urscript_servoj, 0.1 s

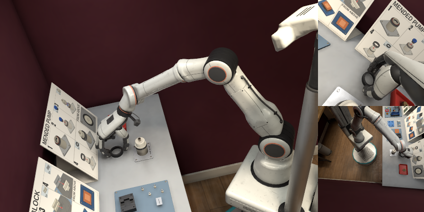R joints -11 28 94 30 39 -75, 696 225 21, 0 0 -100, 68 74 0, 55, tips 22 27 177, 34 103 178, 9 104 178, -14 57 94, -31 56 85. Torso joints 423. Base. Camera -155 887 1069, 50 -60 -62, -82 -55 -14
servoj([-0.1966, 0.4932, 1.6332, 0.5245, 0.6763, -1.3153])
rq_move(152)
set_thumb([0.022, 0.027, 0.177])
set_index([0.034, 0.103, 0.178])
set_middle([0.009, 0.104, 0.178])
set_ring([-0.014, 0.057, 0.094])
set_little([-0.031, 0.056, 0.085])
set_torso([0.423])
set_base([0.000, 0.000, 0.0000])

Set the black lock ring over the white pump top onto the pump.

servoj([-0.1970, 0.4933, 1.6332, 0.5228, 0.6761, -1.3140])
rq_move(162)
set_thumb([0.022, 0.029, 0.177])
set_index([0.034, 0.100, 0.178])
set_middle([0.009, 0.102, 0.178])
set_little([-0.030, 0.056, 0.085])
